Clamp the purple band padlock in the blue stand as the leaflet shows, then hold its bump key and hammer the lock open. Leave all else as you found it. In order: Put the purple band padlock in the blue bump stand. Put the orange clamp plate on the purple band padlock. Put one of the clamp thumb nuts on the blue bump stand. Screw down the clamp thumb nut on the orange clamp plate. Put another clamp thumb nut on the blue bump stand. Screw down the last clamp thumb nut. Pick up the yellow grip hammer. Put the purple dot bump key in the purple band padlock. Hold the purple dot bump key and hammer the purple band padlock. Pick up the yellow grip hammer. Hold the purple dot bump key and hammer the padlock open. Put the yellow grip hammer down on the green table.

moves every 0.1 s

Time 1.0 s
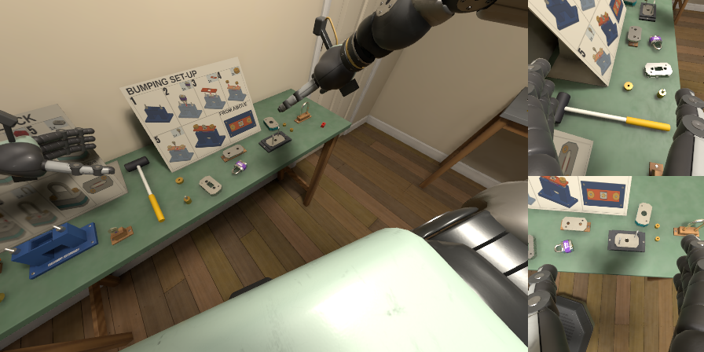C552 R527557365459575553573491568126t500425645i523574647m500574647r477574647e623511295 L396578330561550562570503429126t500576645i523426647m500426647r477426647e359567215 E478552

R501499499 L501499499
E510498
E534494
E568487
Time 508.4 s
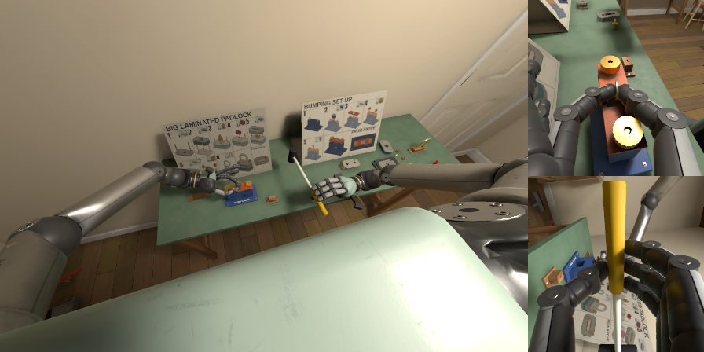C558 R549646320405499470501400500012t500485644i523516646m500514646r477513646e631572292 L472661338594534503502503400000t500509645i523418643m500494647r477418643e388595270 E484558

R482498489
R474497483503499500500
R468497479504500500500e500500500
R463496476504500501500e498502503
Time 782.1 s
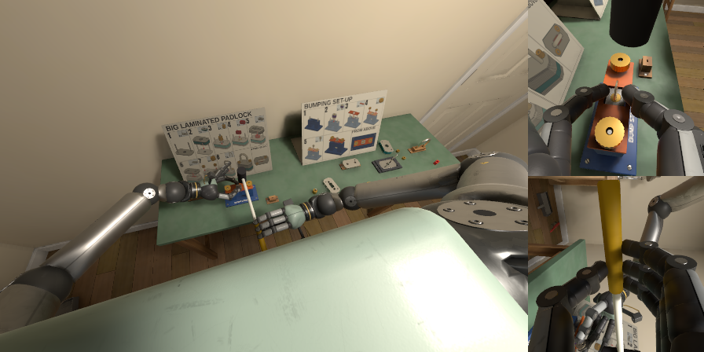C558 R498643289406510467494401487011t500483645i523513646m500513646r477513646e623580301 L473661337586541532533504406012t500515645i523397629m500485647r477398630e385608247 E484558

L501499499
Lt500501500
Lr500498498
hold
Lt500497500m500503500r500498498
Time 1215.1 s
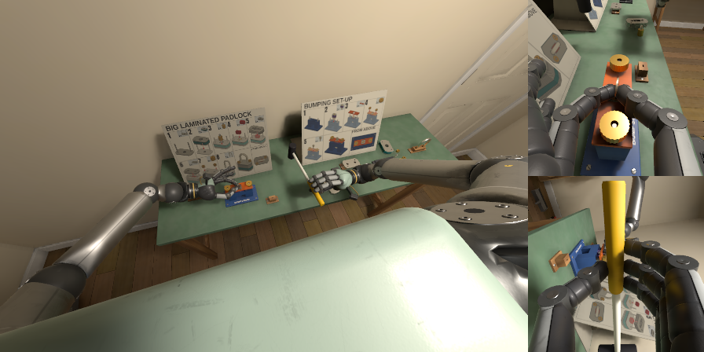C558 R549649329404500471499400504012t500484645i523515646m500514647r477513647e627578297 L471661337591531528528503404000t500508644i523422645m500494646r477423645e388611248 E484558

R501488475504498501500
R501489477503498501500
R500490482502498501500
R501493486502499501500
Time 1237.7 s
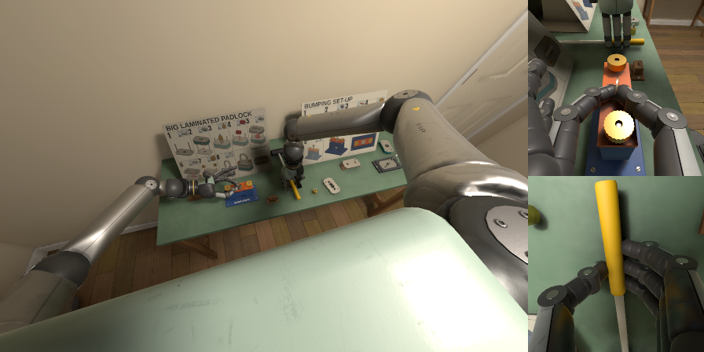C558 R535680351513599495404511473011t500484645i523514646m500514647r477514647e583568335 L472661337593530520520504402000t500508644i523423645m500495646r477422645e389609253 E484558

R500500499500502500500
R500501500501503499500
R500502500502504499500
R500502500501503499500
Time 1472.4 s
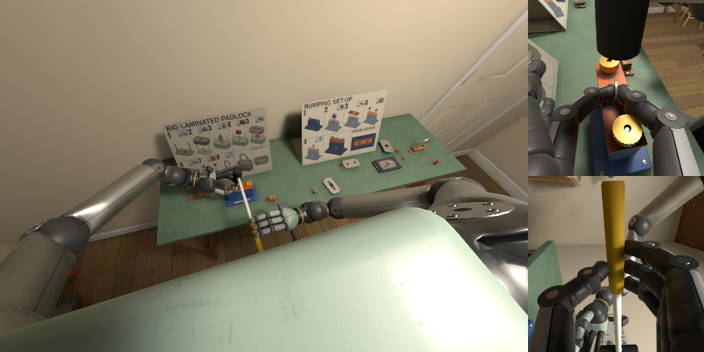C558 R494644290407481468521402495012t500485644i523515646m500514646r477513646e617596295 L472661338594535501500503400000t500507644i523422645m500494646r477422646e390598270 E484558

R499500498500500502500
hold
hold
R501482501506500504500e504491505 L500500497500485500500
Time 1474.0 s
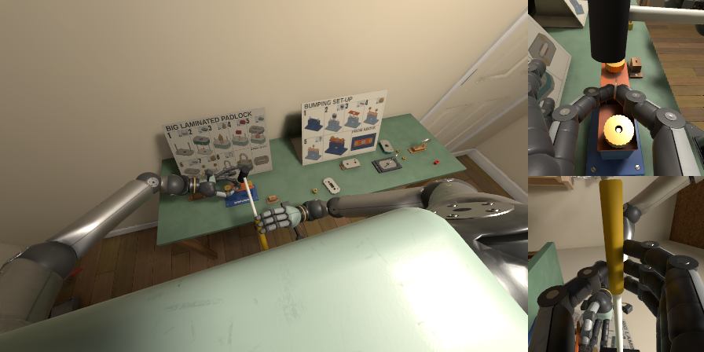C558 R498643293409477466526404494012t500484645i523514646m500514646r477513646e615599295 L472661337592535517517503402000t500507644i523422645m500493646r477422646e385602258 E484558

R499448491i500486494r500490496 L499499501501505500500
R492513493496499499500 L500499502500515500500
R491536497489497497500 L499499503500515500500
R495520499493498498500
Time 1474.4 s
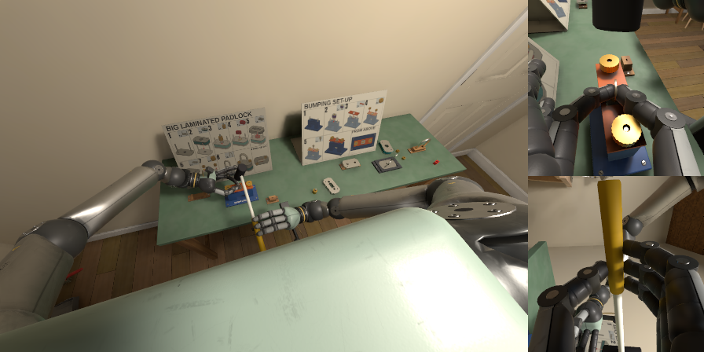C558 R496644291409477467526404496012t500484645i523514646m500514646r477513646e616597295 L472661338594535502501503400000t500507644i523422645m500494646r477422646e389598269 E484558

L499498501500502501500
hold
hold
hold
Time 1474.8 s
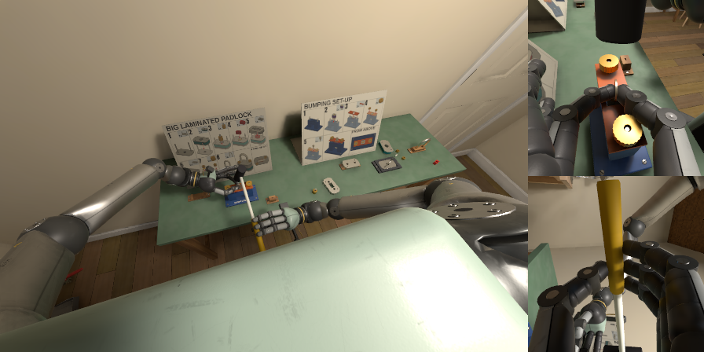C558 R496644290409477467525403497012t500484645i523514646m500514646r477513646e615597296 L472661338593535501500503400000t500507644i523422645m500494646r477422646e390597271 E484558

hold
hold
R500500500
hold
hold
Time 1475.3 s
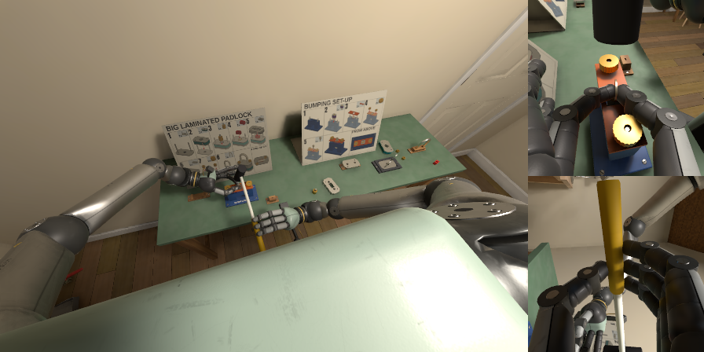C558 R496645291409477467525403497012t500484645i523514646m500514646r477513646e615597296 L472661338593535501500503400000t500507644i523422645m500494646r477422646e390597271 E484558

R500496498502500500500 L500499500501497500500
R500480492506501497500 L500500497501485500500
R500464486511502494500 L500500495501472500500e477526433
R492450484516503496500 L499499495500477500500e484517450
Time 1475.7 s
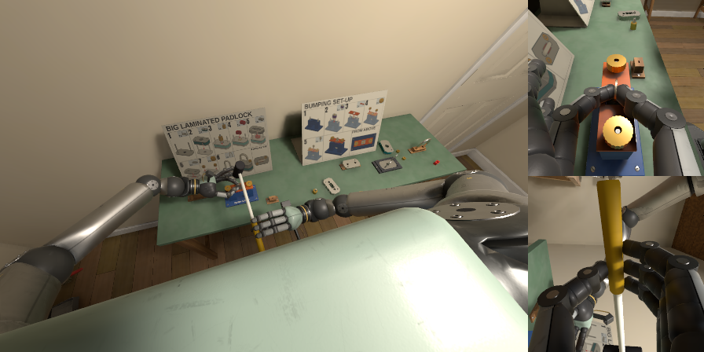C558 R496634287407486467520403485011t500484645i523514646m500514646r477513646e621590296 L473661337590536524525504403000t500507644i523422645m500493646r477422646e385603256 E484558

R479440488519504502500 L498499499500498500500
R479459495513503504500 L499499503500510499500
R492501500500500501500 Lm500529482
R507544503487497496500
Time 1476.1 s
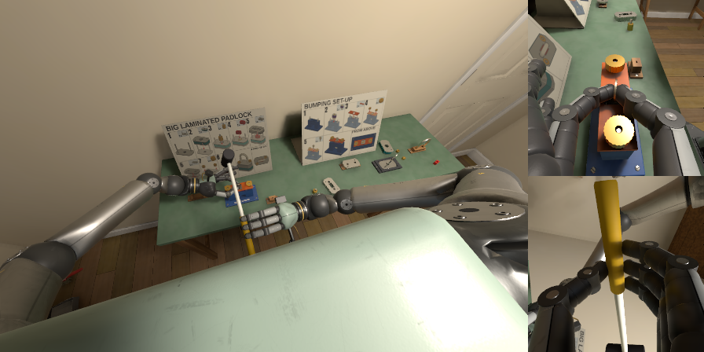C558 R490626285406488467521405476012t500484645i523514645m500514646r477514646e623586297 L473661337592535517517503402000t500506644i523422645m500493646r477422646e385602258 E484558

R517572507478495493500
R521586511473494491500
R521580512474495491500e473534501
R515518505494499498500
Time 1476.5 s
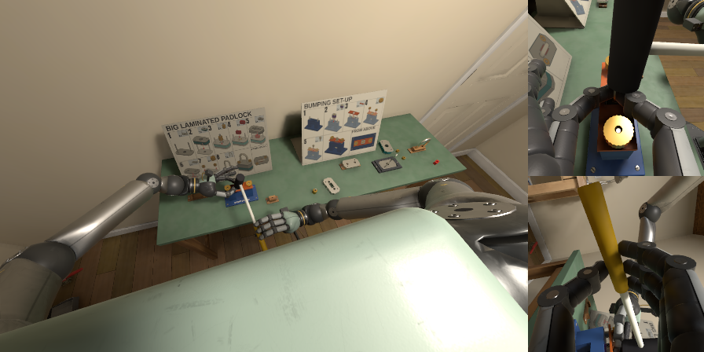C558 R498658290407486465510401511012t500484645i523510644m500514646r477519648e613599296 L472661338592535518518503402000t500506644i523422645m500493646r477422646e385602258 E484558

R509448496517503505500i500493497r500481493
R507415491526505507500
R498452496515503504500i500487495r500489496 L499499501500507501500
R485515506495499499500 L499499503500516500500
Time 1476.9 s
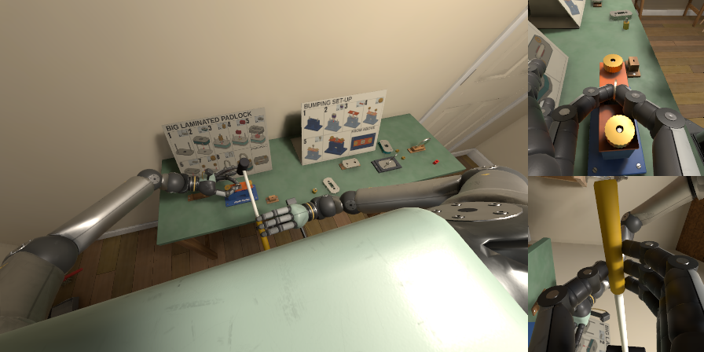C558 R499635289407489466516402487012t500484645i523514645m500514646r477514646e624585296 L472661339593535511510503401000t500506644i523422645m500493646r477422646e385601262 E484558

R484536511488498497500 L499499504500514500500
R492519506 L499499503500507500500
hold
R500499496
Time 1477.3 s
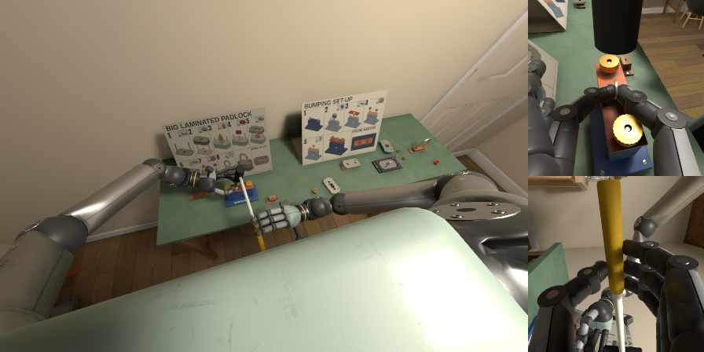C558 R496643291407488466514401497012t500484645i523514646m500514646r477513646e619593297 L472661338594535501500503400000t500508644i523422645m500494646r477422646e390597271 E484558

L499499500
R499487497505500502500 L500501498500489500500
R499470492510501504500 L501502496500475501500e477521442
R494457488514503505500 L500502495501473501500e480519441
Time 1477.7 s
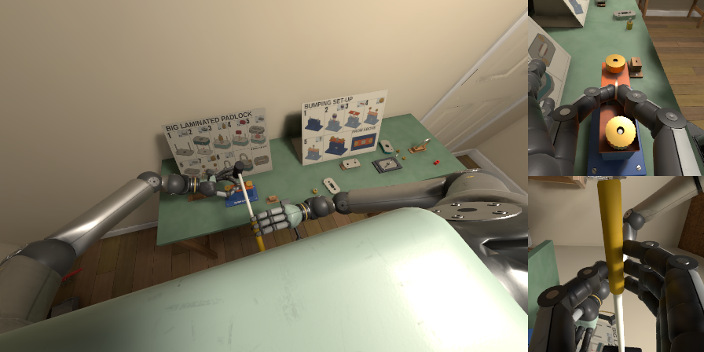C558 R496635289407488466518402487012t500484645i523514646m500514646r477513646e621590297 L473661338591536521521503402000t500507644i523422645m500494646r477422646e385601259 E484558

R482444489518504506500 L499502498500491500500e496507482
R476449495517503506500 L499501501500508499500
R487489500504501502500 L500501503t500479488m500529482
R503532502490498497500 L500501501499502500500
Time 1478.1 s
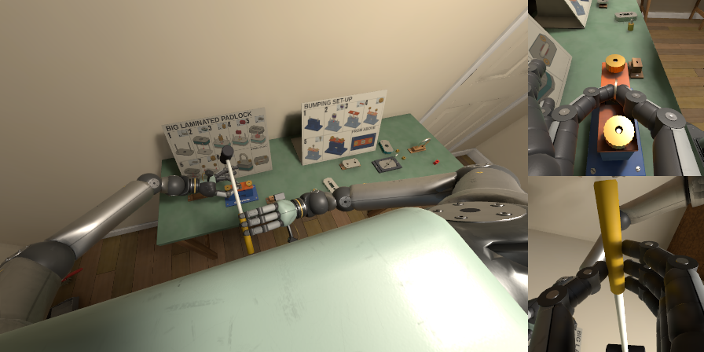C558 R489624287406488467521406475012t500484645i523514646m500514646r477514647e623586297 L473661338592534518518503402000t500507644i523422645m500494646r477422646e385601258 E484558

R515565505480496493500e484523501 L499500500500500501500
R521582510474495491500e477530502
R522588514472494491500
R518541508487497495500
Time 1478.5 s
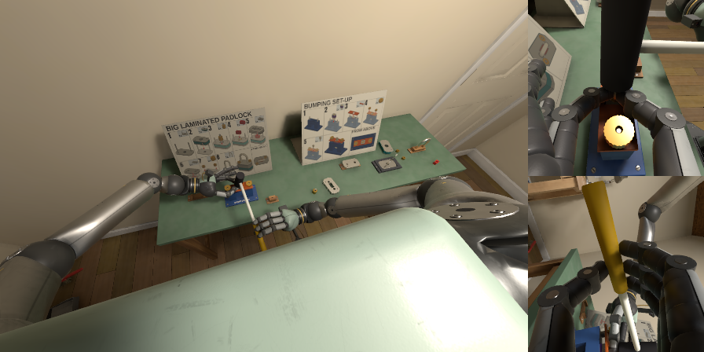C558 R497658292408486465510401511012t500484645i523510644m500514647r477519648e613599298 L472661338592535517517503402000t500507644i523422645m500494646r477422646e385601259 E484558

R511465498511502503500i500492497r500483493
R508419491525505508500i500494497r500480492
R502434492521504507500i500488495r500488495 L500500501500503500500
R490499499501500500500 L500499502500513500500
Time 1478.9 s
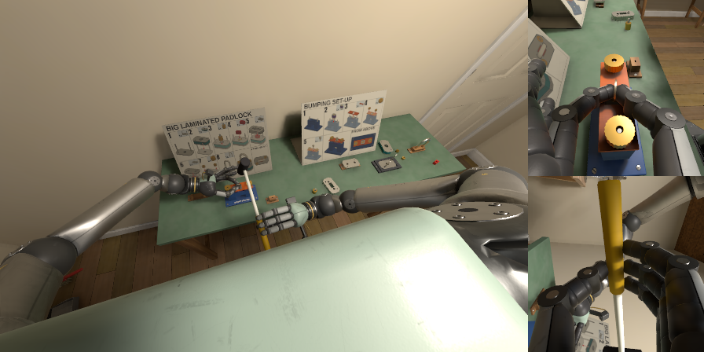C558 R499635290407488466518403486012t500484645i523514646m500514647r477513646e624585297 L472661339593535513512503401000t500506644i523422645m500493646r477422646e385601261 E484558

R485534505489498497500 L499498503500516500500
R490525504491498498500 L499498503500509500500
hold
hold
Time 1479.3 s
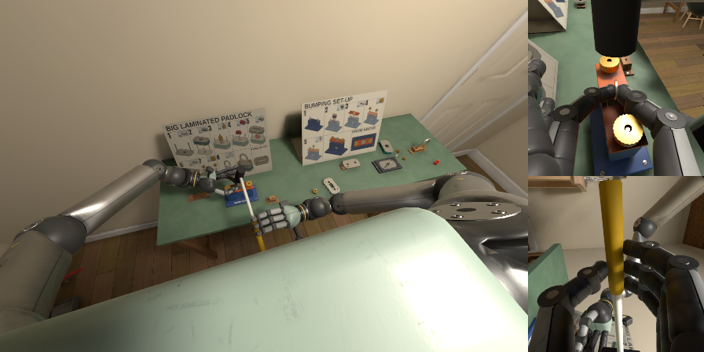C558 R496644290407487465515401497012t500484645i523514646m500514647r477513646e618593297 L472661338594535501500503400000t500508644i523422645m500494645r477422646e389596270 E484558

L499498500
hold
R500498500502500500500 L499498500500498500500
R501484497507501500500 L500499496500487500500
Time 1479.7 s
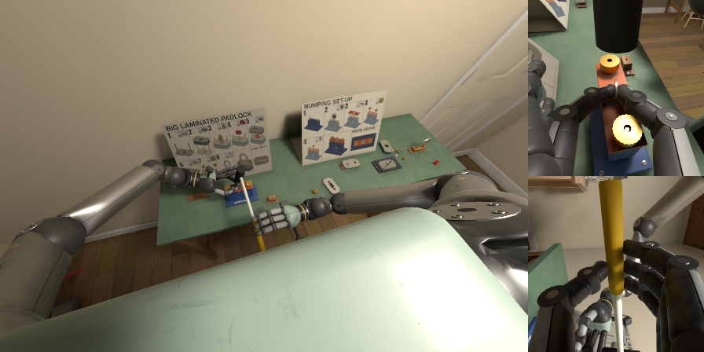C558 R496643290407488465515401495012t500484645i523514646m500514647r477513646e618592297 L472661338594535504503503400000t500508644i523422645m500494645r477422646e389597270 E484558

R501467494513501501500 L500500493501473500500e477524436
R493455491517502503500 L499498493501476500500e482517447
R477447490519503505500 L499498497500499500500
R474463494513502504500 L499499502500513500500
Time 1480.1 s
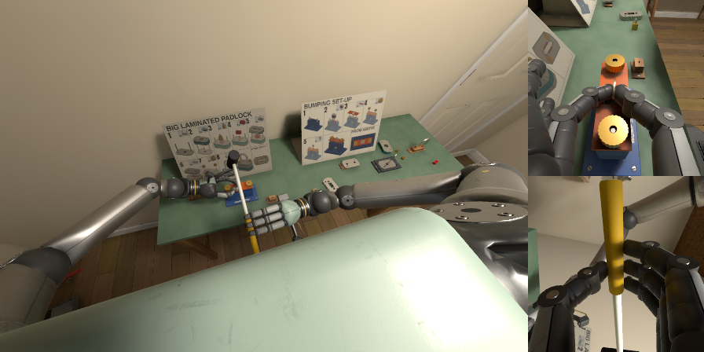C558 R490623288406492466519406471011t500484645i523514646m500514647r477513646e623584298 L472661338591535519519504402000t500505644i523422645m500492646r477422646e383602256 E484558

R488501499500500501500e492507507 L499499503m500531481
R505541503487498496500 L499499500500502500500
R518568508479496493500 L499499499500500500500
R524584512474494491500
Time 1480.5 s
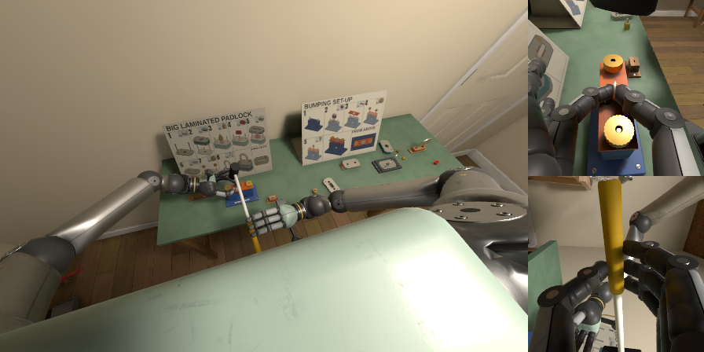C558 R494644290407491464512401493011t500484645i523514646m500514647r477513646e619591299 L472661338592535515514503401000t500506644i523422645m500493646r477422646e385600260 E484558

R525582514474494491500
R520527507491498497500
R514456498514503504500i500494497m500488495r500481492
R511417491525506507500
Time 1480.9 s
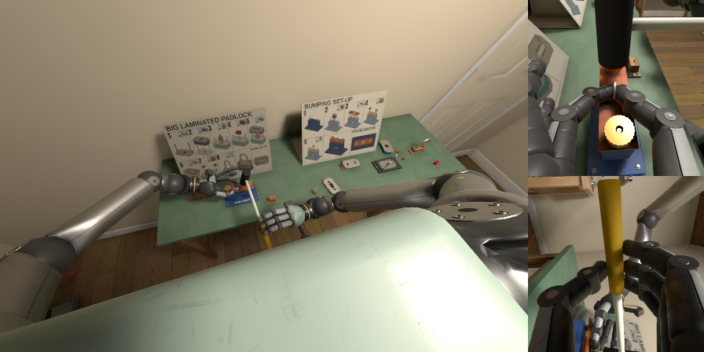C558 R502645292407491464512401495011t500484645i523515646m500514646r477513646e618592297 L472661337593535514514503401000t500506644i523422645m500493646r477422646e385600260 E484558

R500442491518504505500i500488495r500488495 L499499500500504500500
R483500496500500500500r500490496e490509508 L499499502500512500500
R477531501490497498500 L499499504500513500500
R486520502493498499500
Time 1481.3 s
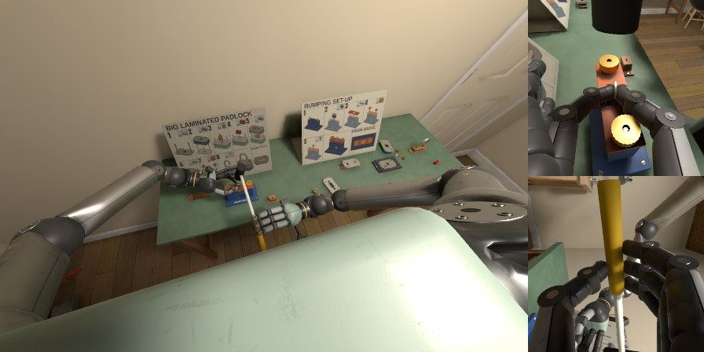C558 R496643291407491464513401494011t500484645i523514645m500514646r477513646e619590298 L472661338594535502501503400000t500507644i523422645m500494646r477422646e389596269 E484558

hold
L499498500501500501500
hold
hold
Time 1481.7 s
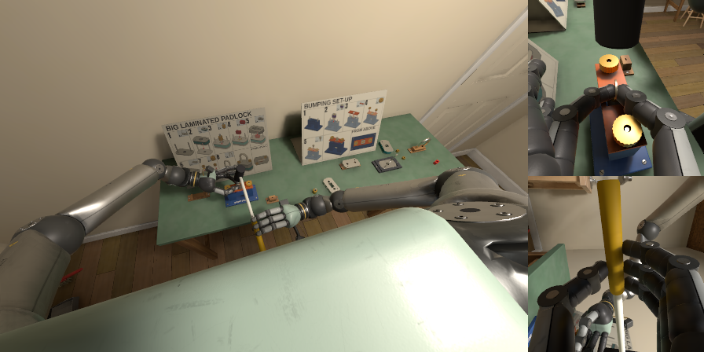C558 R496643291407490464512401494011t500484645i523514645m500514646r477513646e618591299 L472661338593536501500503400000t500507644i523422645m500494646r477422646e389596271 E484558

L500499498500490500500
R500500499501500500500 L500499496501481500500
L499499496501480500500
R500499498 L499499496500483499500
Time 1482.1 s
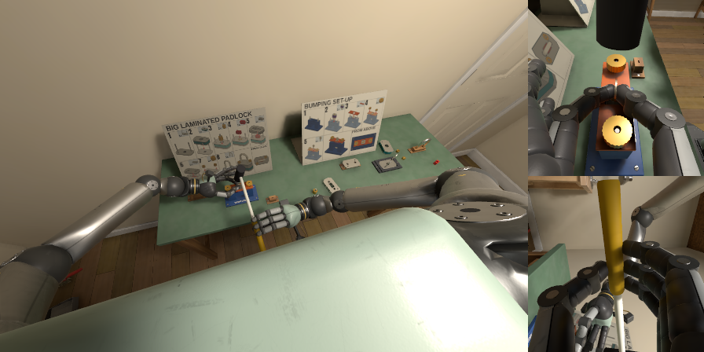C558 R496644291407491464512401494011t500484645i523514645m500514646r477513646e619591299 L473661338591536523523503403000t500507644i523422645m500494646r477422646e384602256 E484558

L499499498500489499500
L499499499
hold
hold
L499498499
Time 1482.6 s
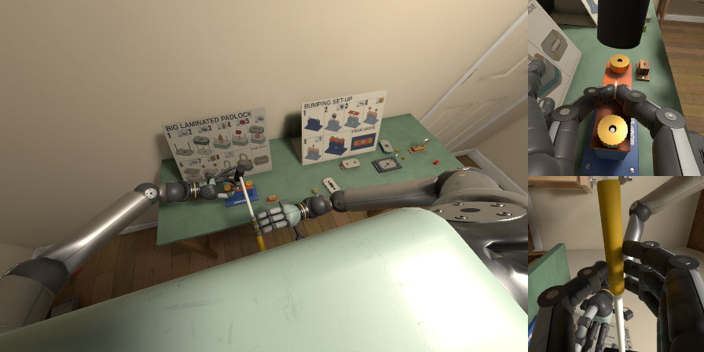C558 R496644291407491464512401494011t500484645i523514645m500514646r477513646e618591299 L472661337589535529530503405000t500507644i523422645m500494646r477422646e383604250 E484558

Ri500489496m500488495r500489496 L499497499
L499496499
hold
hold
L499497499
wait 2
L499497499
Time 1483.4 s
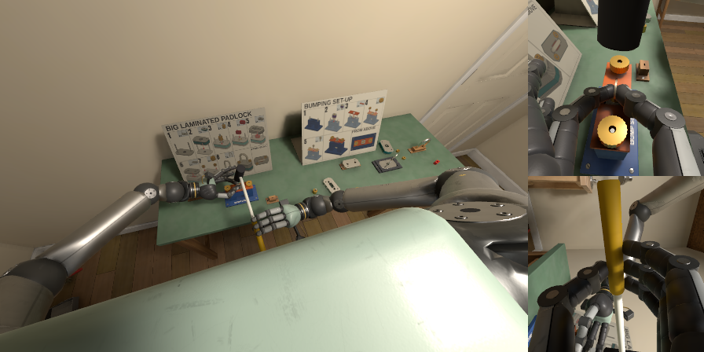C558 R496643291407491464512401494011t500484645i523514645m500514646r477514646e618591299 L472660337589535529530503405000t500507644i523422645m500494646r477422646e382604250 E484558

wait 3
Lt500484491m500522487
L499499499t500488494i500501500m500517491
Lt500490496m500513494
Lt500492497m500510495
Lt500493497i500499500m500508496
Lt500494498m500507497r500500499
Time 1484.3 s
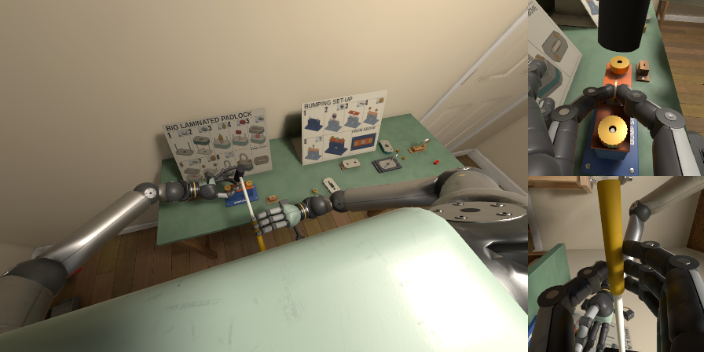C558 R496644291407491464512401494011t500484645i523514645m500514646r477514646e618591299 L472660337589535529530503405000t500508645i523423645m500493646r477422646e383604250 E484558

L500500499500501500500t500495498i500497499m500505498r500498499
L500500501500508500500t500496498i500496498r500496498
L500500502500515501500i500494497m500504498r500494497
L500500503500519501500i500494497r500494497
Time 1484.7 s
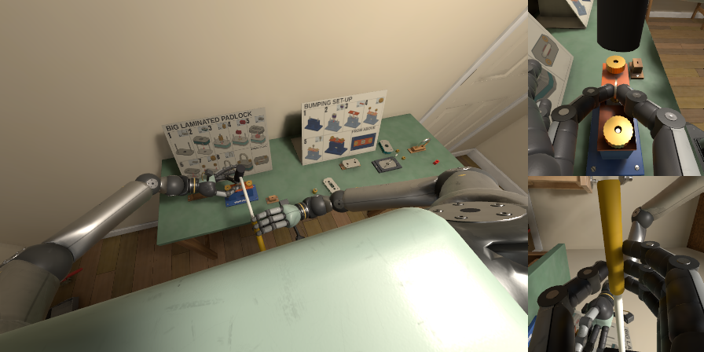C558 R496644291407491464512401494011t500484645i523514645m500514646r477514646e619591299 L472660338592535516515504401000t500508645i523418643m500492647r477418643e384602257 E484558

L500500504500519500500i500494497r500494497
L500499503500512500500m500503498r500495497
R500499499501500500500 L499499501500505501500t500495498i500496498m500502499
Lr500497498
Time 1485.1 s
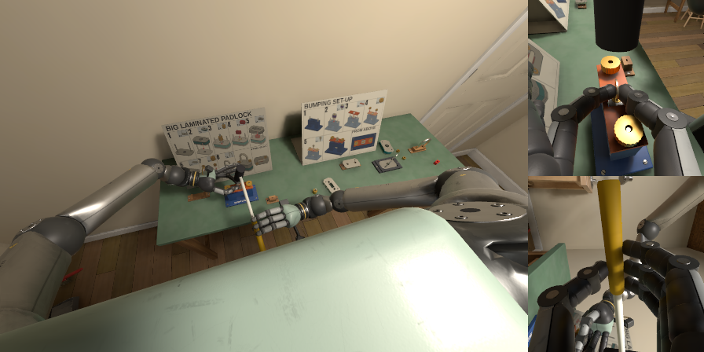C558 R496644291407491464512401494011t500484645i523514645m500514646r477514646e618591299 L472660338594535502501503400000t500510645i523412640m500493646r477413640e389596270 E484558

Lm500501500
R500495498502500500500 L500499499500500500500i500498499r500498499
R501474494508501499500
R499449490515503499500 L500500500t500495498r500499499
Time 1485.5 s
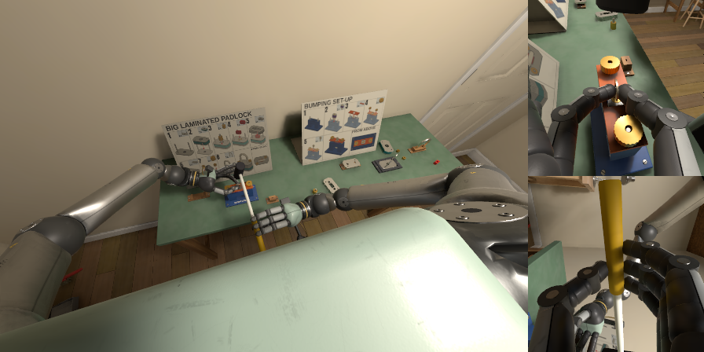C558 R496636289407495465511402486011t500484645i523514645m500514646r477513646e621587298 L472660338594535501500503400000t500510645i523410639m500493646r477410639e389596270 E484558

R484434489521504502500
R471436491521503505500
R480483494505500502500 Li500500499
R499537499488498496500 Lr500499500
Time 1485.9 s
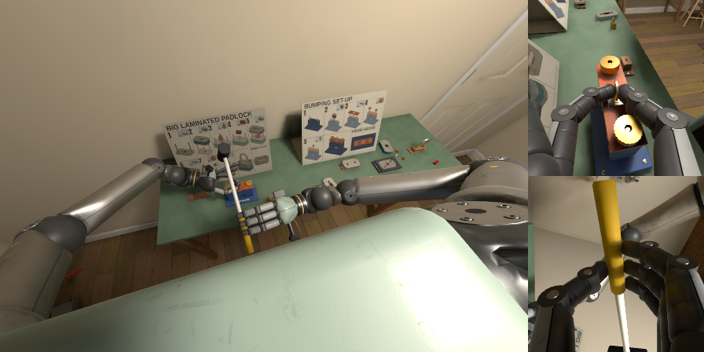C558 R488622287406498466512405471011t500484645i523514645m500514646r477514646e625581299 L472660339594535501500503400000t500510645i523410639m500493646r477410638e390596271 E484558

R515573506477497493500i500491497m500487495r500487495e483526503
R523586513473496491500
R525590515472495490500 Li500499500
R522553510483497494500
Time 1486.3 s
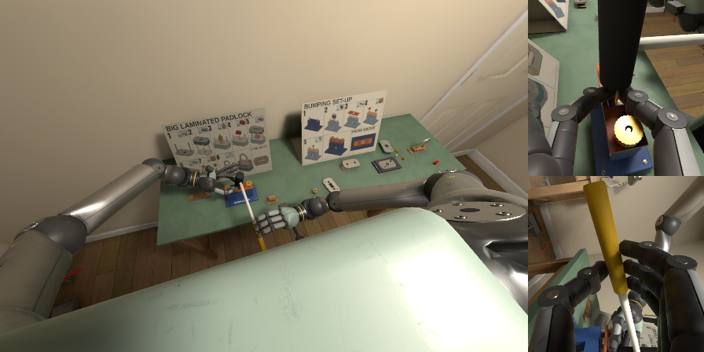C558 R497657292408496461501400509012t500484645i523510644m500514647r477519648e615594300 L472661338594535501500503400000t500510645i523409638m500493646r477409638e389596271 E484558

R517482501506501501500i500493498r500484494
R515428494522504506500i500497499r500478491
R509423491524504507500i500493498r500484494 L500499499t500494498
R490475495508501503500i500487495r500492497 Lm500501500
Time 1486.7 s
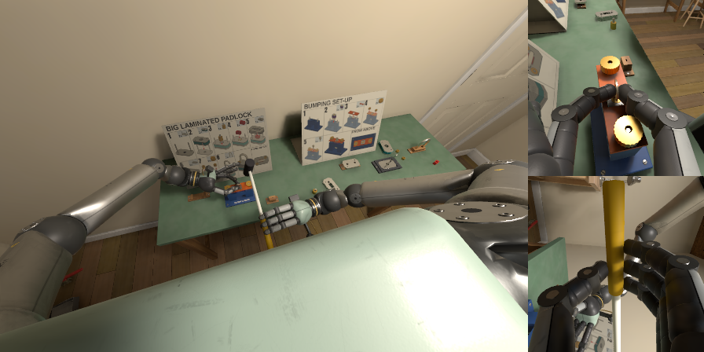C558 R502634291406499465508402483011t500484645i523515646m500514646r477513646e626580296 L472660339593535502500503400000t500509645i523409638m500493646r477409638e389596271 E484558

R474527500492498498500e475531514
R478530502491498498500r500489496e477529512 Lm500502499
Re491510504
Lt500495498m500504498
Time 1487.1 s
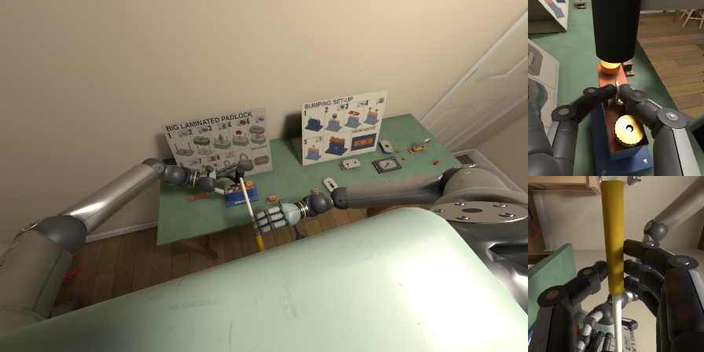C558 R496643291407497463506400493011t500484645i523515646m500514646r477513646e620589299 L472660338594535501500503400000t500510646i523409638m500493646r477409638e390596270 E484558

hold
Lm500503499
Lt500495498
L500500498500495500500t500489495m500511494
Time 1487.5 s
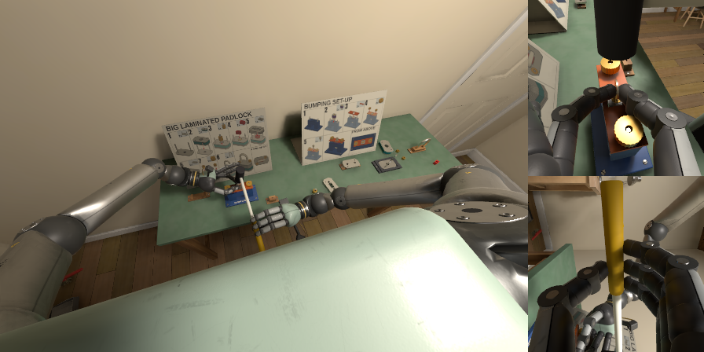C558 R496643291407497463505400493011t500484645i523515646m500514646r477513646e620589299 L472660338594535502501503400000t500510646i523409638m500494646r477409638e389596270 E484558

L500500496500486500500t500482491i500502501m500522488r500501500
L499500495500481500500t500476486i500505503m500529481r500503502e483518454
L499500494500480500500t500477487i500507504m500528482r500506503e486515456
L499499496500486500500i500507504r500507504
